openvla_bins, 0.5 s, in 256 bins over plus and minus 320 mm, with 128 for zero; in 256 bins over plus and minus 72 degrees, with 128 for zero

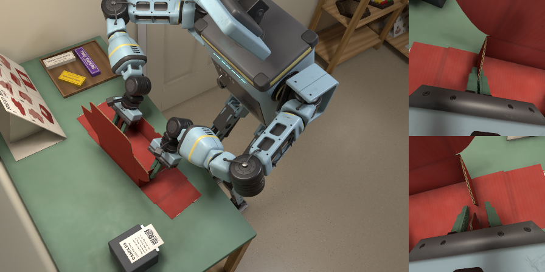R -328 -20 1545, -45 76 47, -69 -63 36, 36. L -184 134 1446, -50 77 40, -69 -63 35, 2. Base. Camera 2128, 11 -57 -81

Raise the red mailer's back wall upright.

124 134 130 128 128 128 84 128 128 128 128 128 128 0 128 128 128
